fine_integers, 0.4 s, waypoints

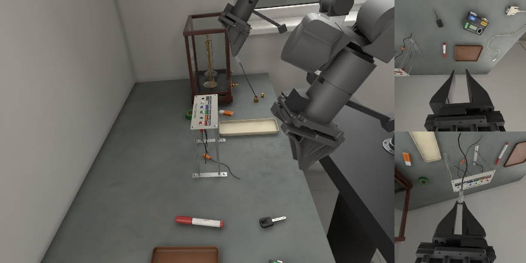R 391 -250 1123, 57 12 -82, 28 91 32, 12. L 367 230 1090, 50 0 -87, 0 100 -1, 25. Camera 554 592 1445, -1 -81 -58, -99 9 -11
39134,-24963,112345,4892,25086,3140,1185,36748,22986,108986,-70,26203,-76,2486

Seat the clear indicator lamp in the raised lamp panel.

48290,-24844,118301,1225,22236,1127,916,36739,22999,109003,-69,26198,-73,2486
